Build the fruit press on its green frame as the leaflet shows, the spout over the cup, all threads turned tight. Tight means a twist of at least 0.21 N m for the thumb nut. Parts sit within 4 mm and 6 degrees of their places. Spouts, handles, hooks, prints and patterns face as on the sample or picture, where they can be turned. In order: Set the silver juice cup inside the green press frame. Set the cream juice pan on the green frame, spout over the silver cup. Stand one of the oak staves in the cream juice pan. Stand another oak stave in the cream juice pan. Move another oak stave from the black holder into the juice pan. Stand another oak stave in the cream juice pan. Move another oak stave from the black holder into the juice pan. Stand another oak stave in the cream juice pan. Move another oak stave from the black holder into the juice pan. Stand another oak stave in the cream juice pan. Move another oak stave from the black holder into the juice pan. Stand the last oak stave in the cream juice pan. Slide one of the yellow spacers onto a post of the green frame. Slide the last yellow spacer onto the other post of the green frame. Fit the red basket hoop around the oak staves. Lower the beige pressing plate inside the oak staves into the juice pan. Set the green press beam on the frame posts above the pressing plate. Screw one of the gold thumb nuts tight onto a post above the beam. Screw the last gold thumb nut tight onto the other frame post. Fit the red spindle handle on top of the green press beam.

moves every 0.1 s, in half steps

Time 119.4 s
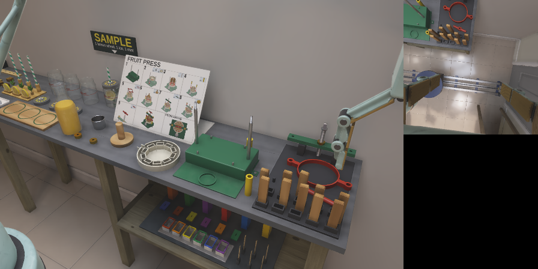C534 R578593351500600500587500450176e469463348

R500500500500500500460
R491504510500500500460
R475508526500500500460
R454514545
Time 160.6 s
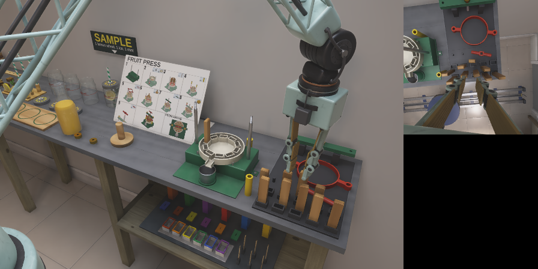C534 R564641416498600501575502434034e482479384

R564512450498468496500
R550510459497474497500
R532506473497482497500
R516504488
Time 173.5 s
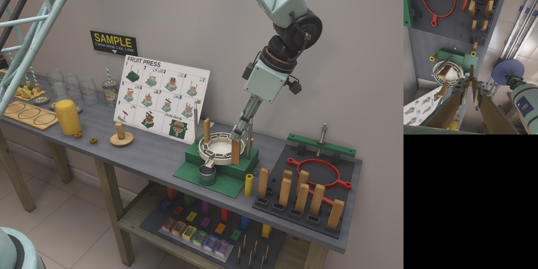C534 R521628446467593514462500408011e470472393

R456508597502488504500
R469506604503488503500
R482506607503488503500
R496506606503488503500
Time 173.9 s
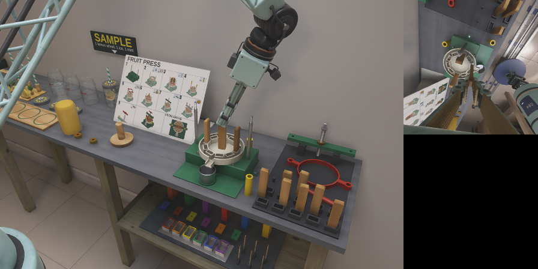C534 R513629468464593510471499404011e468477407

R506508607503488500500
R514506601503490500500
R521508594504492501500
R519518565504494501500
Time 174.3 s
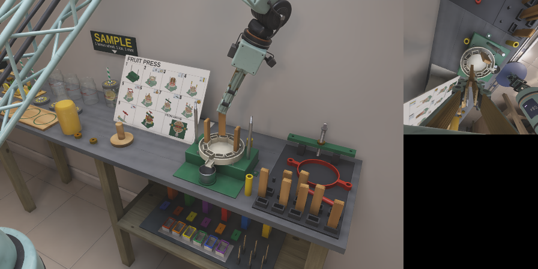C534 R516630490463593506479498402011e471488422

R511524536
R505516515
hold
hold
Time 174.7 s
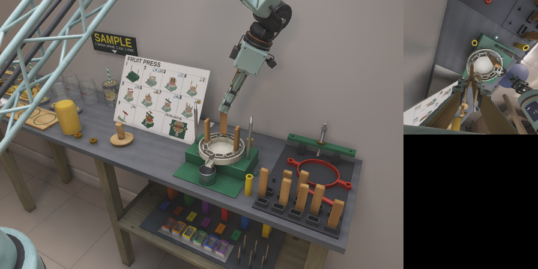C534 R517634495463593506481499402011e473493425

R501500499
R500502500501500499500
R500504500501500493500
R500506500498500487500
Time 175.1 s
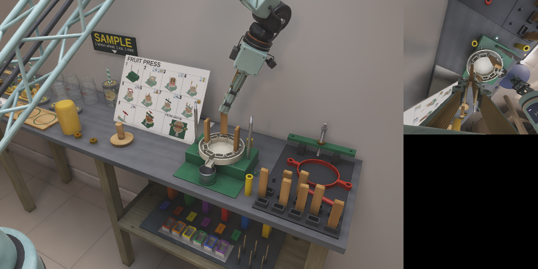C534 R517634495465593507480500402011e472491425

R499508499496500486500
R500510500496500486500
R501512499498500490500
R500514500
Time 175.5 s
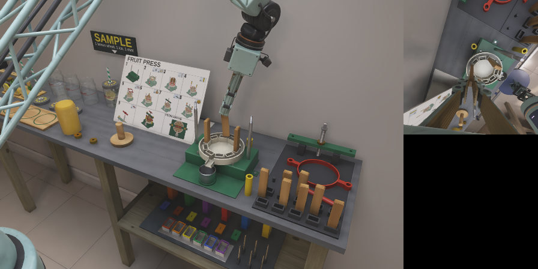C534 R517636495473596505480500402011e468489425

R500520500500500497500
R500528500
R500536500
R500540500
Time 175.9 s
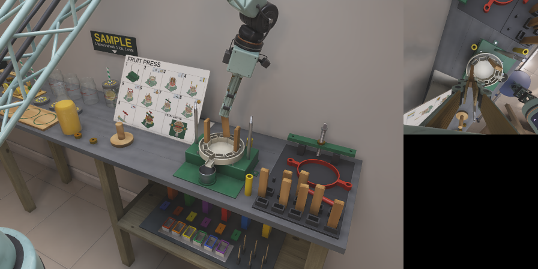C534 R517638495474596506480500402012e468489426

R500534500500500500504
hold
R500526500499500499500
hold
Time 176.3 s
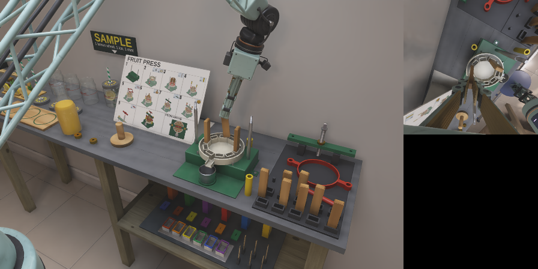C534 R517639495473596506480500402011e469490426

hold
hold
R500514500
R500502500
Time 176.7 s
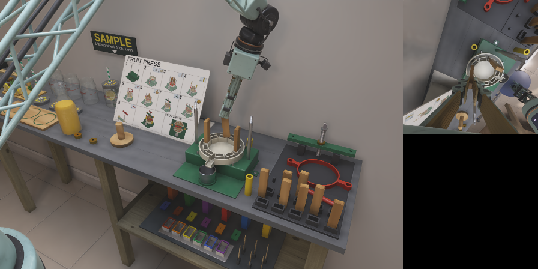C534 R517639495473596505480500402011e468490426

R500490500499500501500
R500482500500500506500
R500486500502500513500
R501498499504500517500
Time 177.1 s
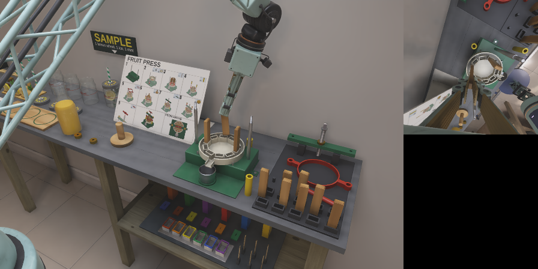C534 R517636495470595506480500402011e469490426

R503504500504500517500
R501502499504500514500
hold
hold
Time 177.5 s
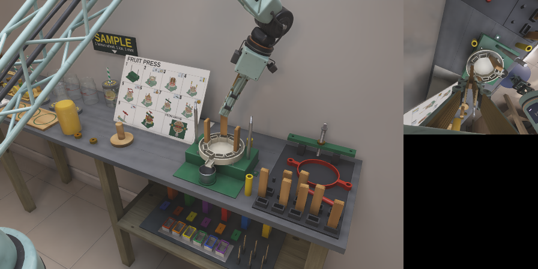C534 R517637495461592508481500402011e474494425

R500500500500500500500
hold
hold
R500506500
R499514501
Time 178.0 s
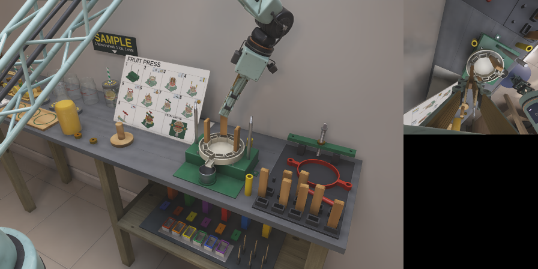C534 R517637495461592507481500402011e475495426

R499516501
R500516500
R500518500
R500524500
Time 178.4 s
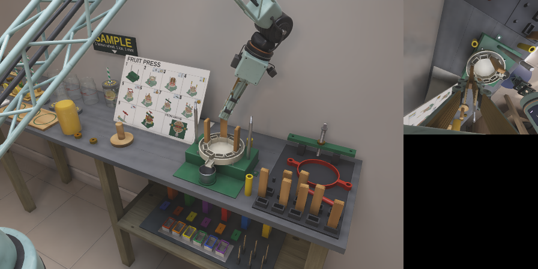C534 R517641495461592508481500402011e476496426

R500522500499500501500
R500518500
hold
hold
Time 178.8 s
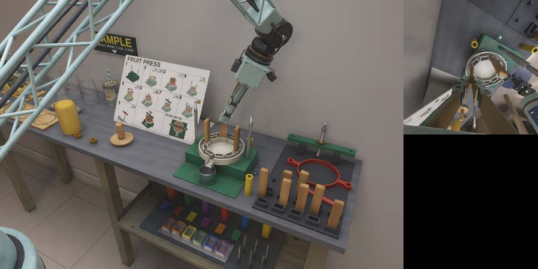C534 R517644495461592507481499402011e477498428

R500504500500500500510
hold
hold
hold
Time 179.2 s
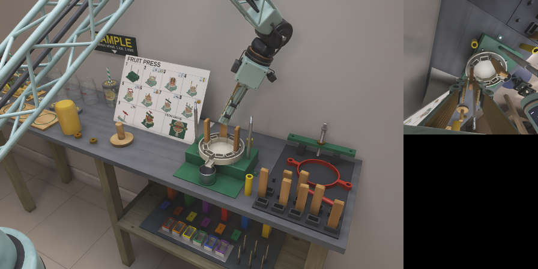C534 R517645495460592507481499402021e477499428

hold
hold
hold
hold
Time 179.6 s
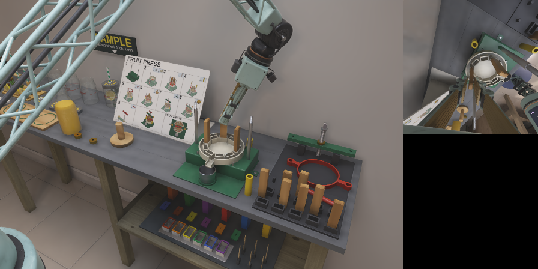C534 R517645495461592507481499402021e477499428

hold
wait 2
R500478500
R500454497500500500513
R501426490501496499500
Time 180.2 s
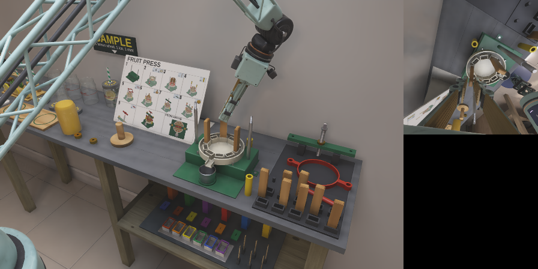C534 R517640495461592507481499402021e476496426

R503414481500492497500
R506418457498482496500
R510438434498472493500
R515472420498468490500
